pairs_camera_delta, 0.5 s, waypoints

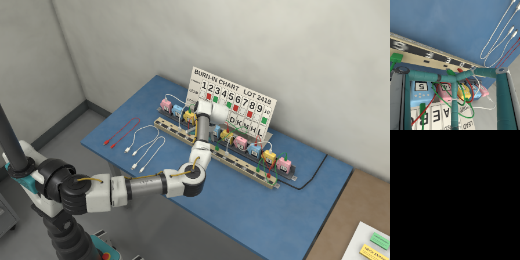R 3 20 1897, -33 31 89, -70 -72 -1, 0, tips 0 -3 164, 7 3 167, -7 3 168. Base. Camera 2300, -4 -66 -75

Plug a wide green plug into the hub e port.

position x=+6 y=+6 z=+22 rotation rx=+4.1 ry=-3.2 rz=-2.1 thumb thumb_x=+0 thumb_y=+4 thumb_z=-2 index index_x=-10 index_y=-4 index_z=-6 middle middle_x=+11 middle_y=-5 middle_z=-6 | base forward=+0 left=+0 turn_left=+0.0
